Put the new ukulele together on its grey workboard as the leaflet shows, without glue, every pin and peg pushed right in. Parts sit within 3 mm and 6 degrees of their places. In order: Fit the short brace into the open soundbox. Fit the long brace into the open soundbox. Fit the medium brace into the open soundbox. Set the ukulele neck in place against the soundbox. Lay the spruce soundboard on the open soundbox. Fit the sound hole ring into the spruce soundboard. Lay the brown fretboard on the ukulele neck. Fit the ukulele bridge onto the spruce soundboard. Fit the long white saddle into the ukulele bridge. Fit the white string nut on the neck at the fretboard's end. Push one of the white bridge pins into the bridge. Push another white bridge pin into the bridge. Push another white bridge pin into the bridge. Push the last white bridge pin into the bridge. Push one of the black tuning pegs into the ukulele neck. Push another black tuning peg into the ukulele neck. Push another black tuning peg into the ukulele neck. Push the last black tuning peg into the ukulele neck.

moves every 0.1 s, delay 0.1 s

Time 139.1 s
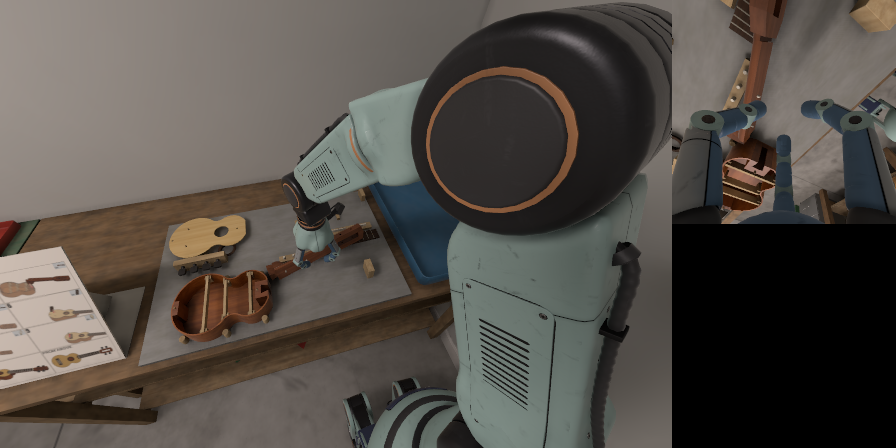C550 R487641342500600505533505406045t500470646i526515647m474515646e526521288

R504517528503489498500
R503513522503491498500
R502509515502494499500
R501504508501497500500
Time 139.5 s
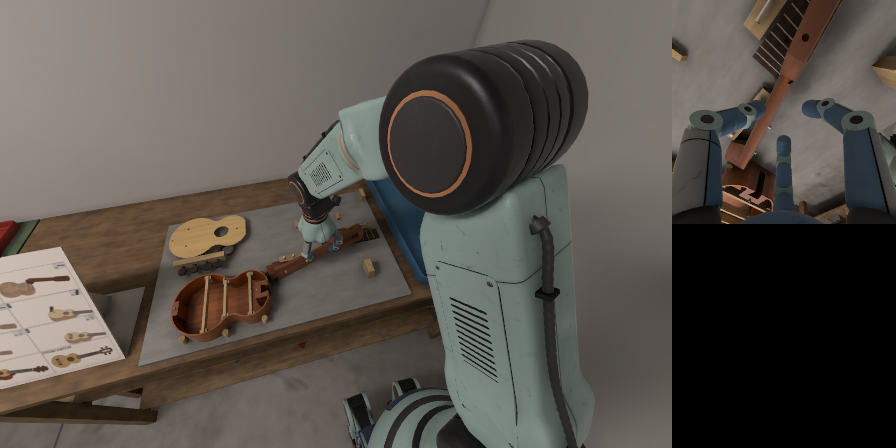C550 R489648352502600508546506411045t500469646i526515647m473515646e524525294

hold
hold
R499506500501499500500
R499511500
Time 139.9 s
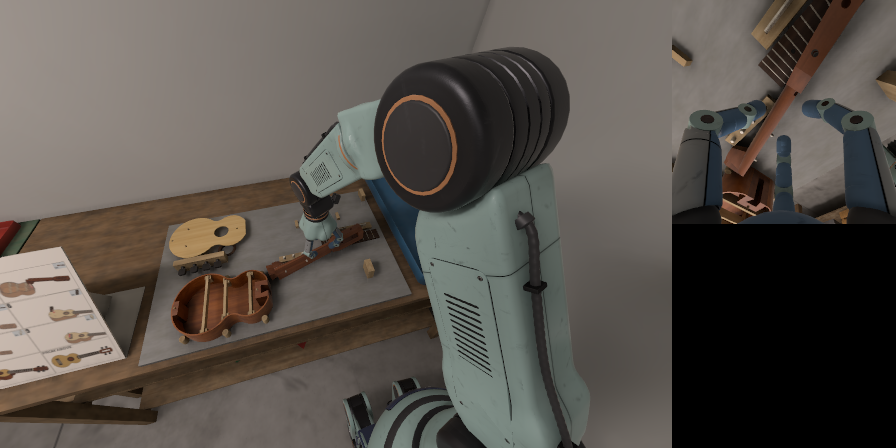C550 R489649354501600508548507412045t500469646i526515647m473515646e524526295

R499513500501500499500
R500513500501500499500
R500511500
R500508500
